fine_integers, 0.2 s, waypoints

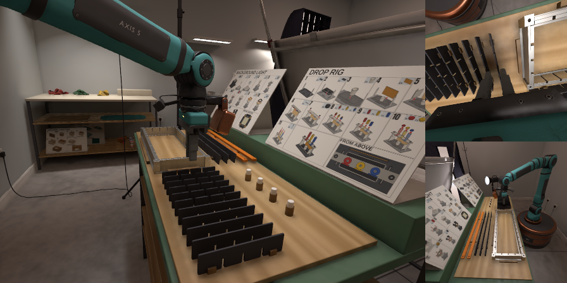R 580 163 92, -1 0 -100, 17 99 0, 20. Camera 314 -360 299, 52 81 -27, 85 -53 5
58046,16338,9248,-2678,-31238,9,1955

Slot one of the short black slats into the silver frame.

58034,16213,8240,-2688,-31309,6,1955
